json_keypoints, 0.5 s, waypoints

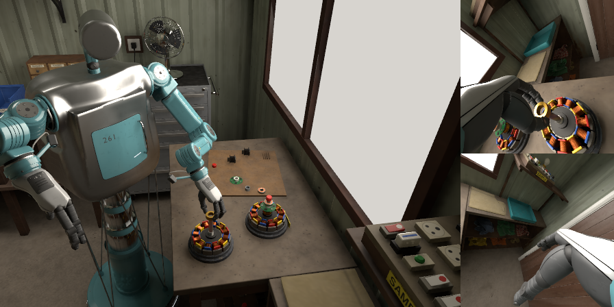R 451 -375 437, 0 0 -100, 100 0 0, 96, tips 15 -12 123, 21 106 124, 4 106 125. L 468 82 160, 0 0 -100, -100 -4 0, 29, tips 14 -25 124, 24 -68 125, 6 -68 125. Base. Camera 1038 -567 960, -51 67 -54, 79 62 2
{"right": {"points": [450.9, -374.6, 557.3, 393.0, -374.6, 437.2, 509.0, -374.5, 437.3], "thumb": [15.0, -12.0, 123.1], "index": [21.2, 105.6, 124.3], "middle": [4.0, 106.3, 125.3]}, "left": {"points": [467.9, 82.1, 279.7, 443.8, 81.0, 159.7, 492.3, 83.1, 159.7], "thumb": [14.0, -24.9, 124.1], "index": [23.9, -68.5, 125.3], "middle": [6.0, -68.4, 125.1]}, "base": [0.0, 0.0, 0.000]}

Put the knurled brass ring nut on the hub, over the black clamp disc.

{"right": {"points": [451.2, -374.3, 557.0, 393.3, -374.4, 437.0, 509.3, -374.3, 437.1]}, "left": {"points": [468.0, 81.6, 226.1, 450.9, 80.5, 106.1, 485.4, 82.0, 106.1], "thumb": [15.3, -42.0, 120.0], "index": [22.6, -59.6, 123.2], "middle": [5.9, -60.2, 122.6]}, "base": [0.0, -0.2, -0.001]}
